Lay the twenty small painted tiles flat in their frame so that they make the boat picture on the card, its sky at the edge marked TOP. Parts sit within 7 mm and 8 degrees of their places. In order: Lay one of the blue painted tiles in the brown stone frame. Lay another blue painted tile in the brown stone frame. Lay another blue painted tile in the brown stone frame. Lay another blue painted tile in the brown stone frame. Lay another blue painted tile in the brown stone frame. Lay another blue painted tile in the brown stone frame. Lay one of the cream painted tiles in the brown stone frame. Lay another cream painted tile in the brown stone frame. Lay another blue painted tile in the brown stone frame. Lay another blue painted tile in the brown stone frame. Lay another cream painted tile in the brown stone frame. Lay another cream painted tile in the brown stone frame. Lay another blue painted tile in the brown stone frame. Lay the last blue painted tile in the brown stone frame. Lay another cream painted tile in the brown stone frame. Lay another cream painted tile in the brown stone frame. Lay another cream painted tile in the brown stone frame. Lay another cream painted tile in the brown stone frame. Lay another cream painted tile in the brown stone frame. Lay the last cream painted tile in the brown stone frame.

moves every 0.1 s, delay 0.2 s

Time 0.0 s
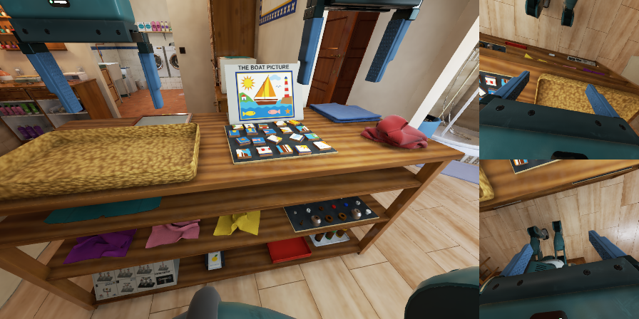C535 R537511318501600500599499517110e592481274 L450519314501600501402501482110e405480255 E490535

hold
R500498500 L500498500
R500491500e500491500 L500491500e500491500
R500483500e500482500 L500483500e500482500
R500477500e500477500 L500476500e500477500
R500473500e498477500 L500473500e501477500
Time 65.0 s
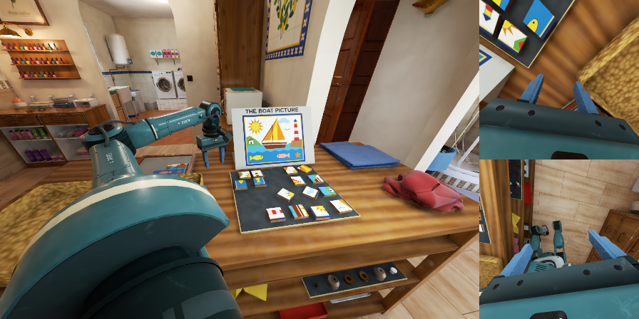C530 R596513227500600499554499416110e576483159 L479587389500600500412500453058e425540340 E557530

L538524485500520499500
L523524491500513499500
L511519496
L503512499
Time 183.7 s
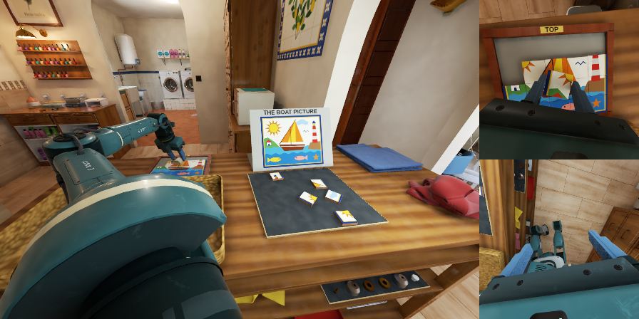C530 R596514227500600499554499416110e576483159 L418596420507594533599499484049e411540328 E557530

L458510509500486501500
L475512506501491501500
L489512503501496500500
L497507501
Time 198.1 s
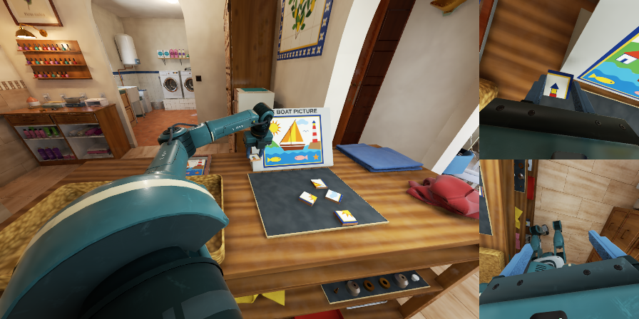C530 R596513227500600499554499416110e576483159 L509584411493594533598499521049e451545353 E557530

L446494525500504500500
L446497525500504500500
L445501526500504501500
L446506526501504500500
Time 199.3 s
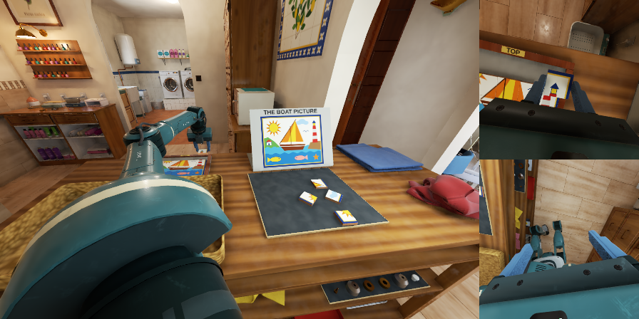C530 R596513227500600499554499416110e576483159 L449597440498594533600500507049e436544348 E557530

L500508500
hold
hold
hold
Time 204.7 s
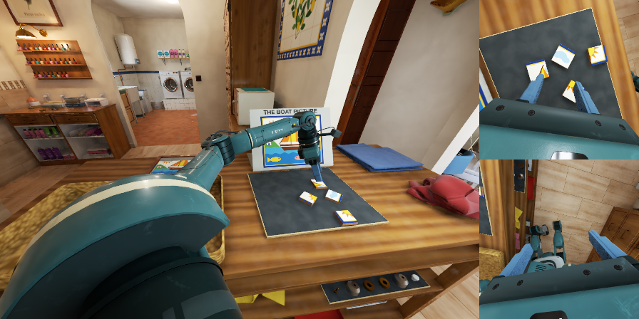C530 R596513227500600499554499416110e576483159 L578589369538591480452501412058e489552354 E557530

L521523487500510499500
L510519494
L502512499500501500500
L500505500
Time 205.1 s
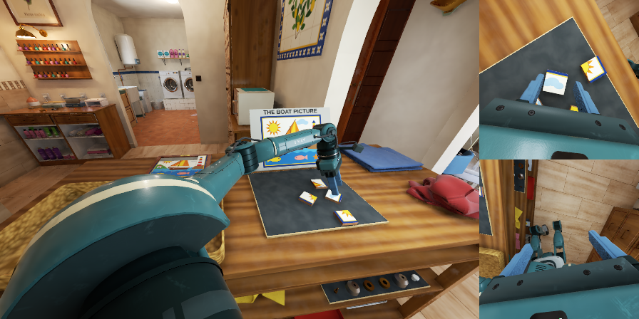C530 R596513227500600499554499416110e576483159 L589598363535590473438501422058e501555349 E557530

hold
hold
hold
hold
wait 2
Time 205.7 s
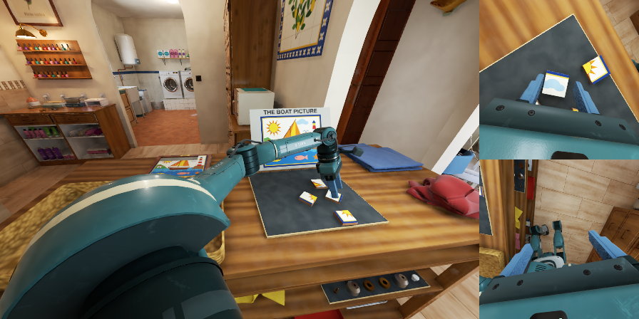C530 R596513227500600499554499416110e576483159 L589599363534590473437501422058e501556349 E557530

L500502501
L500505501
L501509501500501500500
L501511502
L501510502
L501507501
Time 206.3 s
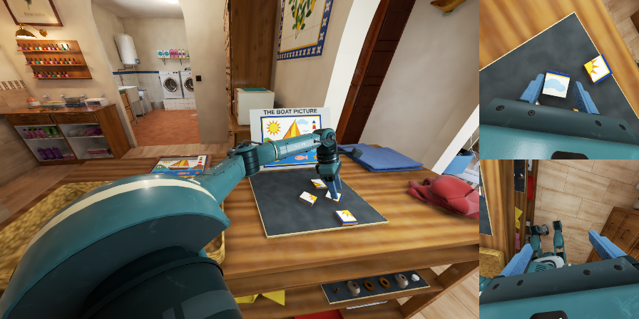C530 R596513227500600499554499416110e576483159 L589602364534590473437501422058e502557348 E557530

hold
L500501499
L500500499500500500487
hold
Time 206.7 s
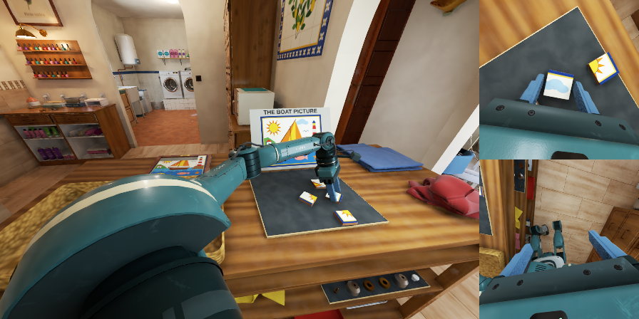C530 R596513227500600499554499416110e576483159 L589604364534590473437501422058e502558348 E557530

hold
hold
hold
hold
hold
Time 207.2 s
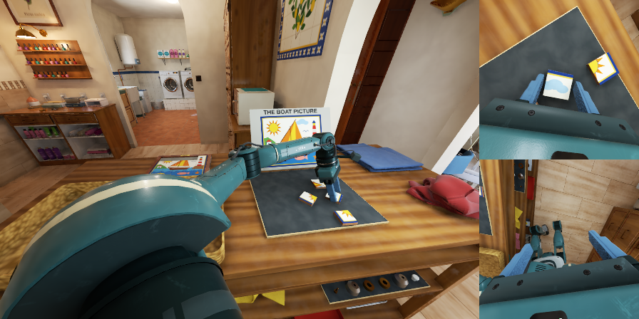C530 R596513227500600499554499416110e576483159 L589604364534590473437501422055e502558348 E557530

hold
L500500500500500500494
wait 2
L500494500
L498488501501499500500
L488480507501495500500
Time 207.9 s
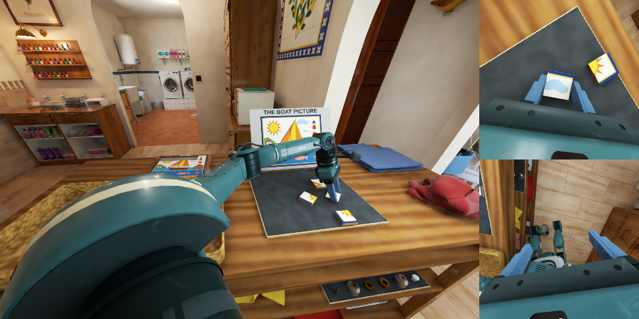C530 R596513227500600499554499416110e576483159 L589603364534590473437500422049e502558348 E557530

L476478513500490500500
L461483522500483500500
L450491527500478500500
L443496530500475500500
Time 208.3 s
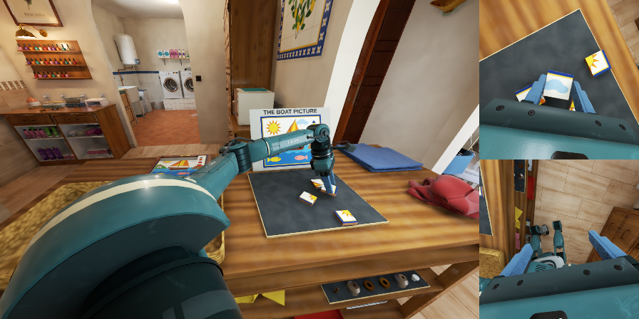C530 R596513227500600499554499416110e576483159 L580596369537590479449501414049e490555353 E557530

L443498530499474500500
L442500531500474500500
L441500531500474500500
L441500530500475500500
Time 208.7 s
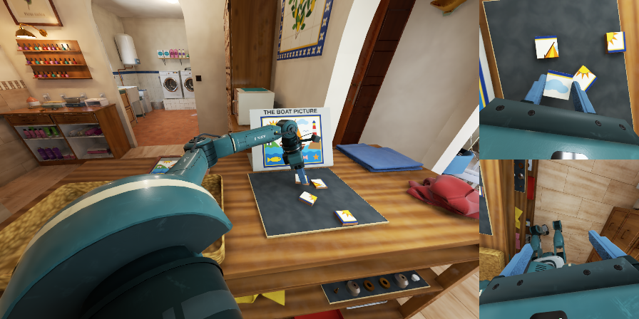C530 R596513227500600499554499416110e576483159 L556595382543590494484501401049e464553355 E557530

L441500531500474500500
L442500531500474500500
L440500531500474500500
L440500530500475500500
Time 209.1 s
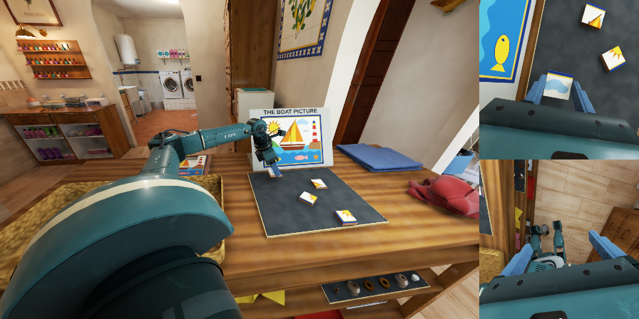C530 R596513227500600499554499416110e576483159 L531595395543590511522501402049e443548351 E557530

L440500530500475500500
L440500530500474500500
L440500530500474500500
L439500530500474500500e482491488
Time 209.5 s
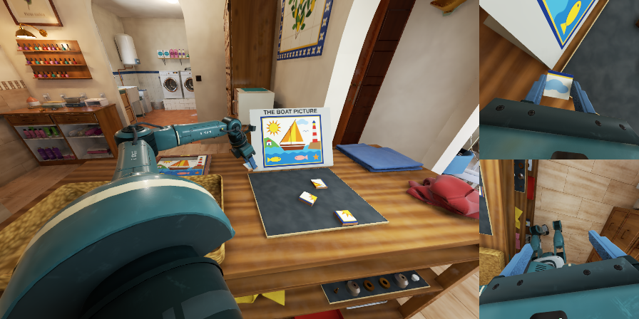C530 R596513227500600499554499416110e576483159 L505595407536590525556500417049e429541344 E557530

L438500530500474501500
L439500530500474500500
L439501529500474500500
L439500529500474500500
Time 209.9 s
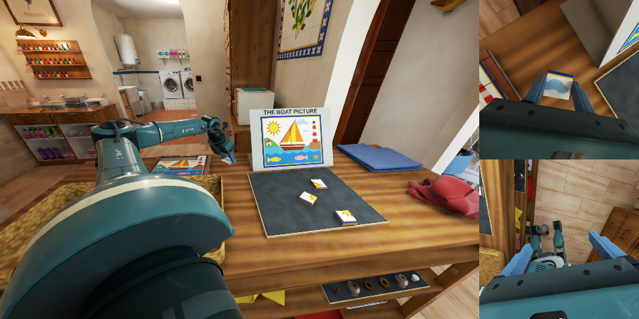C530 R596513227500600499554499416110e576483159 L479595420525590537583500444049e423537339 E557530

L439500528500474500500
L439500528501474500500
L441501527501475501500
L449504523500478501500
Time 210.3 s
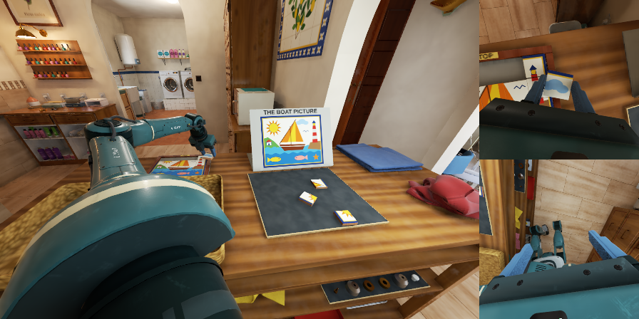C530 R596513227500600499554499416110e576483159 L453595432510590544598499479049e423536339 E557530

L460508517500483500500
L475510511500490500500
L489510505500495501500
L498507502
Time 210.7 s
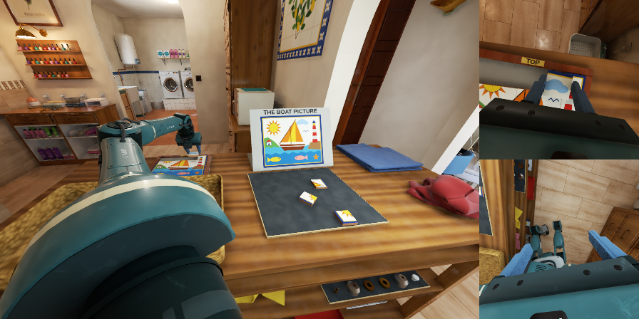C530 R596513227500600499554499416110e576483159 L435598440498589545600500504049e427539342 E557530

hold
hold
hold
L500500500500500499500
hold
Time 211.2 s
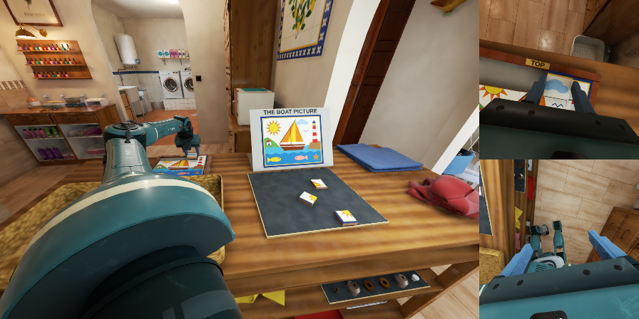C530 R596513227500600499554499416110e576483159 L435600440497589545600501506049e427540342 E557530

hold
hold
L500501499
L500502499
L500504498
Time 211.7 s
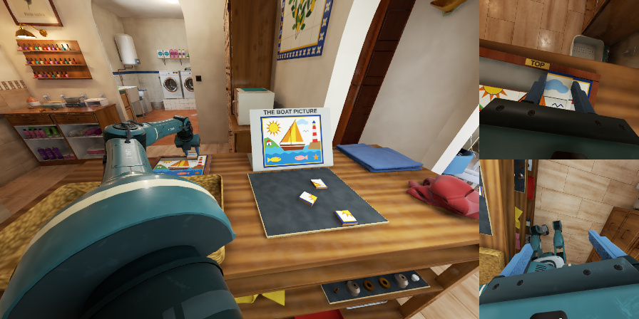C530 R596513227500600499554499416110e576483159 L435600440498589545600500506049e427540342 E557530

L500505498
L500505499501500500500
L500504500
L500503500
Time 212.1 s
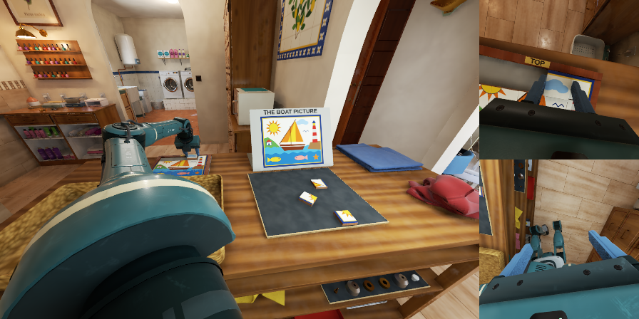C530 R596513227500600499554499416110e576483159 L435602440498589545600500506049e427539342 E557530

L500503500
L501502499
hold
L501499500
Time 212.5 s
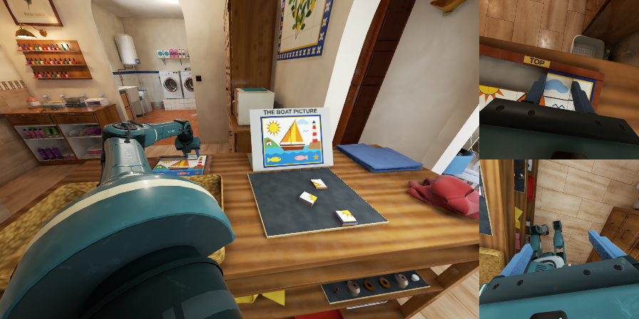C530 R596513227500600499554499416110e576483159 L435603440498589545600500506049e427539342 E557530

L501500500
hold
hold
hold
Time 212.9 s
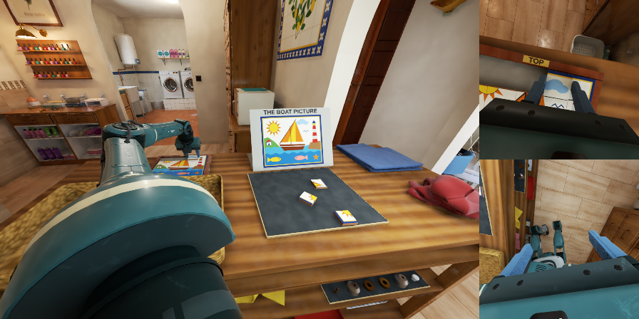C530 R596513227500600499554499416110e576483159 L435603440498589545600500506049e427539342 E557530

L500500500500500500510
L500500500500500500509
hold
hold
L500497500
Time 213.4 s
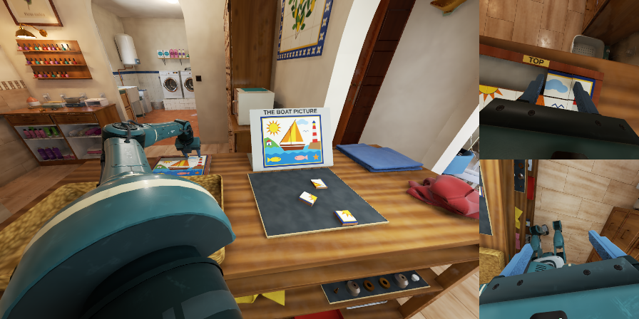C530 R596513227500600499554499416110e576483159 L435603440498589545600500506058e427539342 E557530

L500492500
L505483498500502500500
L513475495500504500500
L525471491500508501500e492497494
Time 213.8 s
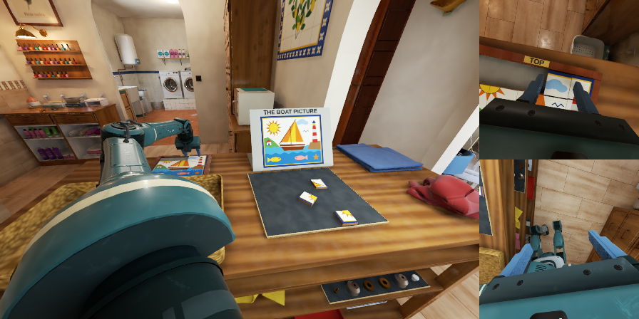C530 R596513227500600499554499416110e576483159 L436599439498589545600500505058e426539341 E557530

L540472486500512501500
L552477483500515500500
L557484480500517500500
L560491479500519500500
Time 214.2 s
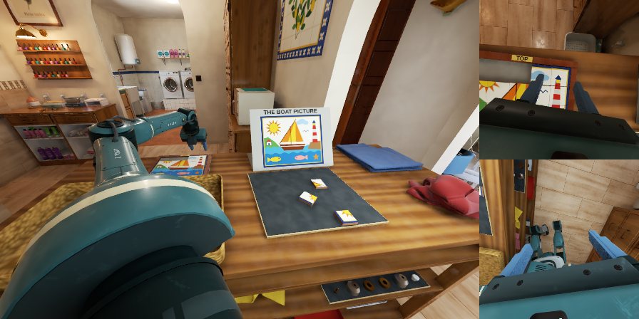C530 R596513227500600499554499416110e576483159 L451588434505589545599500489058e423537339 E557530

L561497478499519500500
L562500478499519500500
L561501478500518500500
L561500478500518500500
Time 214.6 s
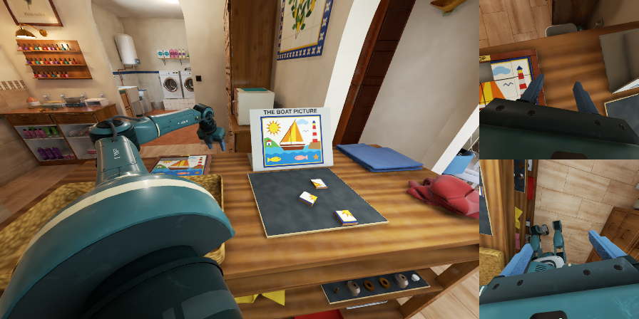C530 R596513227500600499554499416110e576483159 L477586425516589542593501463058e425538341 E557530

L561500477499519500500
L561500478500519500500
L561501478500519499500
L561500477500519499500
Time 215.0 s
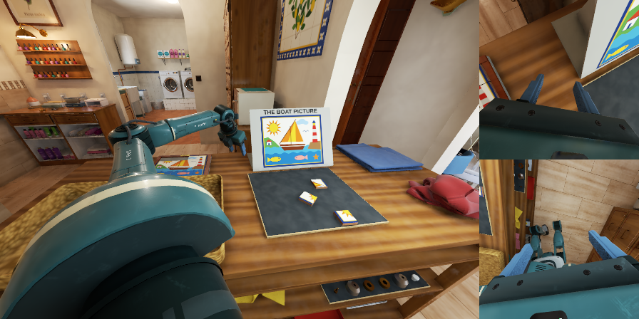C530 R596513227500600499554499416110e576483159 L503586415526590536579501439058e433542346 E557530

L561500477500518500500e533513515
L561500477500518500500e537512514
L560500477499518500500e539511512
L560501477499519500500e542511510
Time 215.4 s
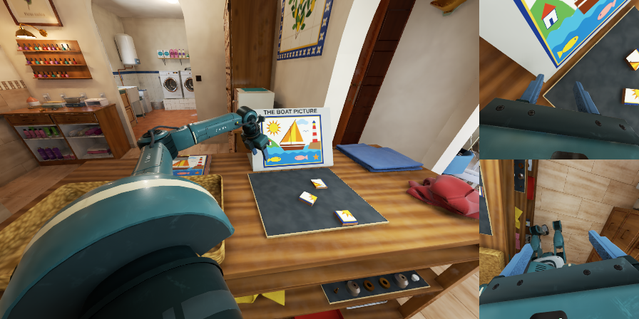C530 R596513227500600499554499416110e576483159 L529586405535589528560501420058e446548352 E557530

L561500477500519500500e546510508
L560501477500518500500e547508505
L560502476500518500500
L558507477500518500500
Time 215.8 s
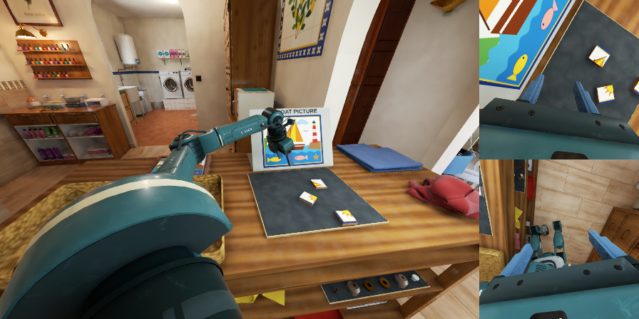C530 R596513227500600499554499416110e576483159 L555586396541590517536501407058e466552355 E557530

L556514478500517500500
L548521481500515499500
L536525485500511499500
L521524491500507500500
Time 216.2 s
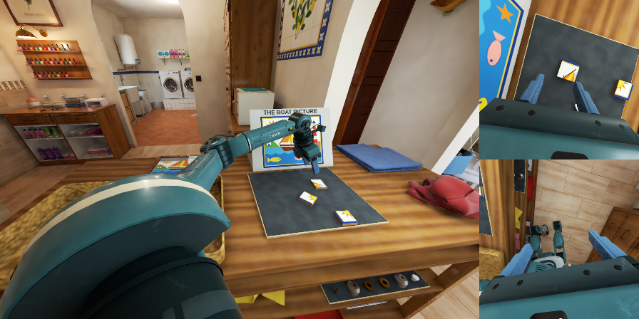C530 R596514227500600499554499416110e576483159 L578591386543590506512501401058e486555354 E557530

L510519496
L503512499
hold
hold
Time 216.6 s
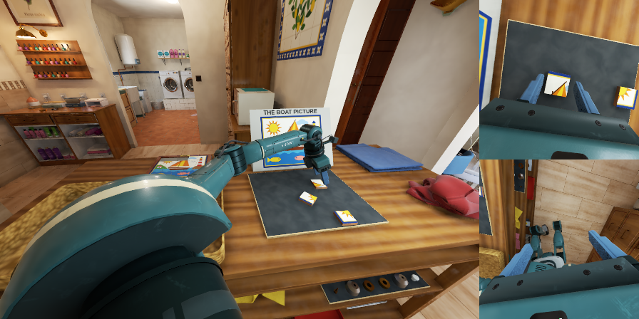C530 R596514227500600499554499416110e576483159 L584599384543590503505501400058e492558352 E557530

hold
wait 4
Le499497501
L501500500e498490502
Le498486503
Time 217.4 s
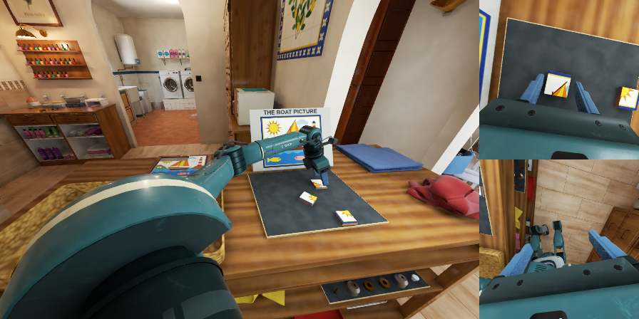C530 R596513227500600499554499416110e576483159 L584600384543590503506501400058e492558352 E557530

Le498484503
Le497485502
L501499499e499483502
L501500499500501500500e499484501
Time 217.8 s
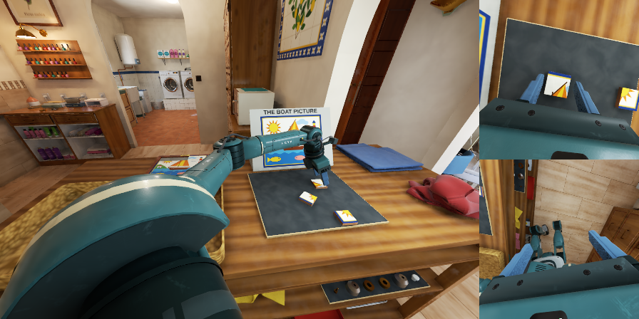C530 R596513227500600499554499416110e576483159 L584600384544590503506501400058e491552353 E557530

L500499500e500487501
hold
hold
hold
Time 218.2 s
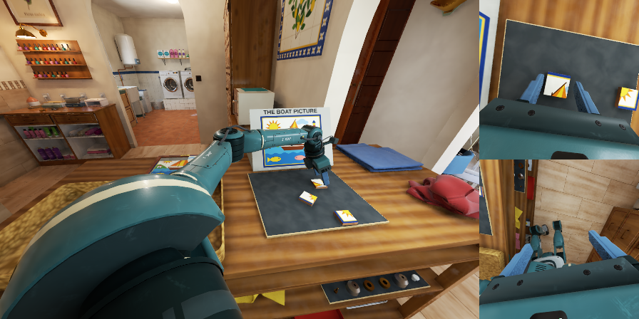C530 R596513227500600499554499416110e576483159 L584599384544590503505501400058e491546354 E557530

L500503500
L499505500
L499508500
L498510501
L499509501
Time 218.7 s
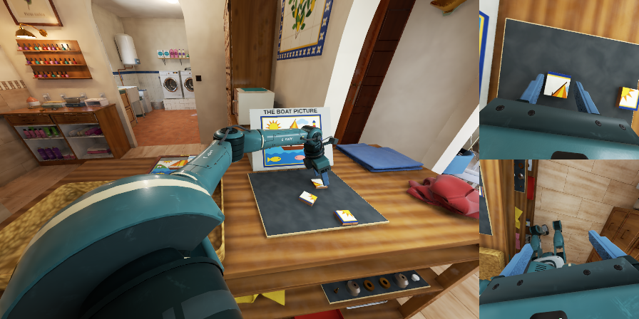C530 R596513227500600499554499416110e576483159 L583600384543590503505501400058e491547354 E557530

L500506501
L500503500
hold
L500500499500499499487
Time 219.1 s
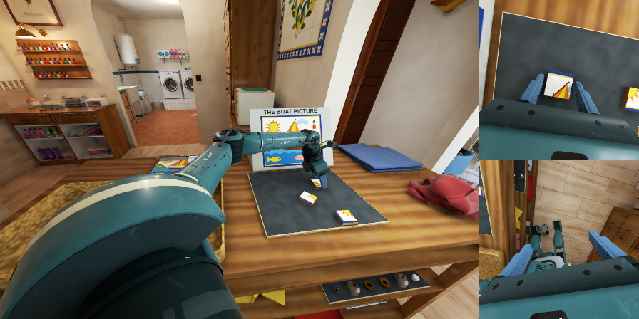C530 R596513227500600499554499416110e576483159 L583604384544590503505501400058e491548353 E557530

hold
L500500500500500500500
hold
hold
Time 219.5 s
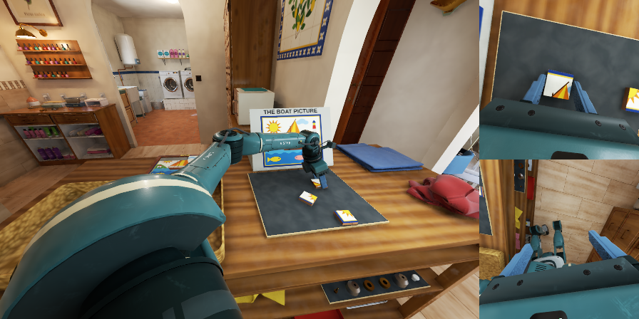C530 R596513227500600499554499416110e576483159 L583604384544590503506501400049e490548354 E557530

L500500500500500500494
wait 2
L500495500
L499489501
L493479503500498500500
L484471506500495500500
